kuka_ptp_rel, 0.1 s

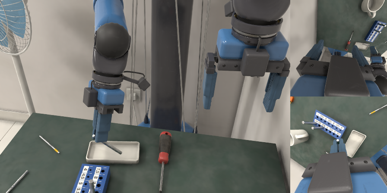R joints -12 8 84 -12 -74 70, 549 -162 126, 34 -14 -93, -79 -57 -20, 7. L joints -11 37 74 0 -111 11, 628 111 303, 0 0 -100, 0 -100 0, 94. Torso joints 832. Camera 1050 -17 617, -80 -6 -60, -8 100 0

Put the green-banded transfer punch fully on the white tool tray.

R: PTP_REL {A1 1.68, A2 0.19, A3 -0.39, A4 3.38, A5 -1.31, A6 0.36}
R: GRIP(0.0)
